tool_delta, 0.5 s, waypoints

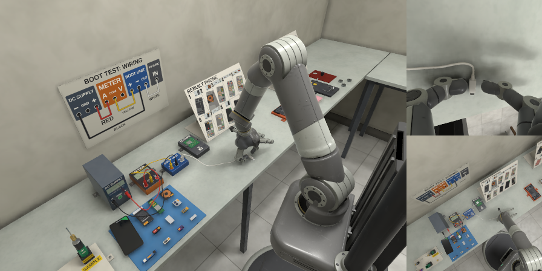R 174 888 912, 19 97 14, 77 -24 59, 21, tips 0 -23 158, 30 125 157, 0 21 160, -30 125 157. Base. Camera 1721, -4 63 77, 100 6 0

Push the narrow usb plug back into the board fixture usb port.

R501498506500500500492t500504501i500500500m500496501r500501500 B500500500
